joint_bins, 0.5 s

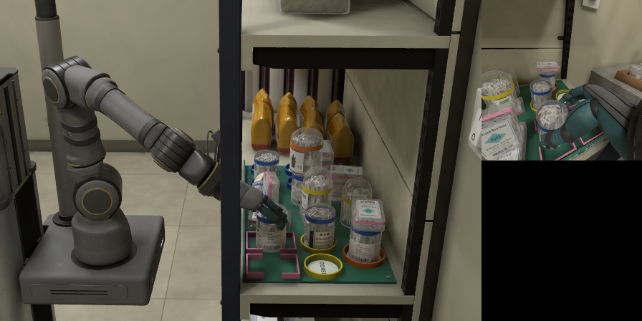R joints -10 -12 -54 115 40 38 -13, 429 -216 71, 45 46 -76, 71 -70 0, 61, tips 13 2 105, 18 76 106, 4 76 105. Torso joints 399. Base. Camera 399 -1247 631, -2 92 -40, 100 2 0

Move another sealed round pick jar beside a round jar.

125 130 127 131 133 123 124 114 129 138 127 127 122 128 128 126 128 128 128 128 128
